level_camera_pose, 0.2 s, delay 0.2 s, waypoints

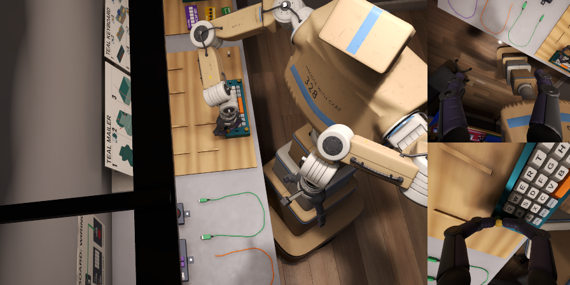R 2 1588 782, 0 100 1, 87 -1 49, 10, tips 0 -13 130, 0 13 130. L 201 1160 361, 0 100 0, -56 0 83, 126, tips 0 75 146, 0 -74 147. Base. Camera 1633, -3 91 42, 100 3 0
R501897446500600501587499549010t500500500i500500500 L550790340500600500444500583126t500500500i500500500 B500500500

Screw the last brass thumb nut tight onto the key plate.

R501897445500600500590500456000t500511494i500481488
